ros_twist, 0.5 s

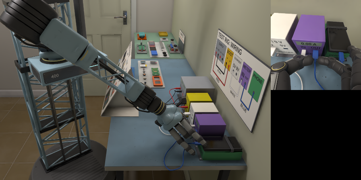R 702 315 55, 43 64 -64, 82 -57 -1, 9, tips 0 -18 159, 30 97 175, 0 14 160, -30 98 175. Base. Camera 1171 -338 683, -70 53 -49, 60 80 1

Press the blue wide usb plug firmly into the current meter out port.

twist: {linear: {x: 0.000, y: 0.000, z: -0.001}, angular: {x: 0.00, y: 0.00, z: 0.00}}
gripper: {position: 0.000}
thumb: {thumb_x: 0.000, thumb_y: 0.000, thumb_z: 0.000}
index: {index_x: 0.000, index_y: -0.004, index_z: 0.001}
middle: {middle_x: 0.000, middle_y: 0.000, middle_z: 0.000}
ring: {ring_x: 0.000, ring_y: -0.006, ring_z: 0.004}
cmd_vel: {linear: {x: 0.000, y: 0.000}, angular: {z: 0.000}}
